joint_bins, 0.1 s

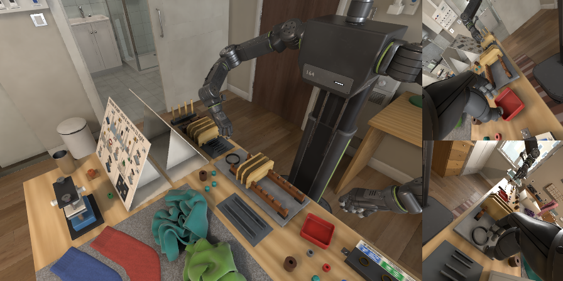R joints 36 59 -56 100 98 -62 -66, 401 -217 114, 0 2 -100, 1 100 2, 17, tips 13 24 105, 20 55 106, 5 54 106, -8 34 55, -18 33 50. L joints 94 81 -122 105 124 -47 -77, 375 329 161, 1 0 -100, -21 98 0, 24, tips 13 -21 104, 20 -58 106, 5 -57 105, -8 -34 55, -18 -32 50. Torso joints 818. Base. Camera 907 366 734, -45 -62 -65, -80 60 -2

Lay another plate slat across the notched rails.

125 133 131 119 136 123 113 54 128 128 128 128 128 128 128 128 128 128 128 128 128 128 128 128 128 128 128 128 128 128 77 128 128 128 128 128 128 128 128 128 128 128 128 128 128 128 128 128 128 128
